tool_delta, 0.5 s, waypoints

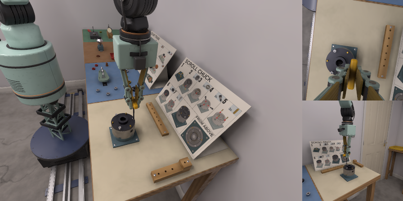R -34 369 447, 0 100 0, 93 0 36, 14. Base. Camera 1419, 6 62 78, 100 -9 0

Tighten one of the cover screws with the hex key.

R500500502500500596496 B500500500
